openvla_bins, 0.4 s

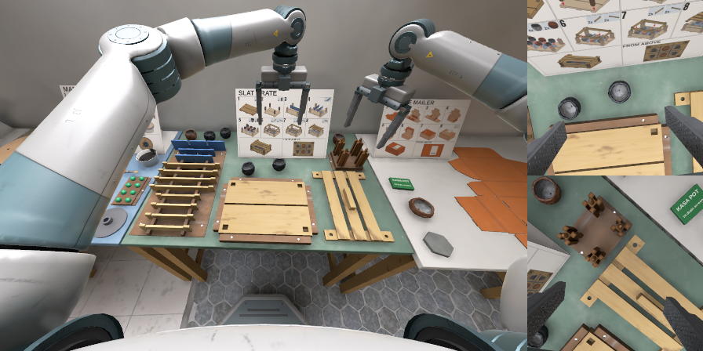R 343 -145 603, 0 66 75, 50 65 -57, 128. L 58 -195 624, 0 66 75, 100 0 0, 128. Base. Head 0 49. Camera 584, 0 -66 -75

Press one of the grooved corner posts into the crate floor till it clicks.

128 128 146 128 148 150 158 95 126 141 128 104 102 149 128 128 128 128 128
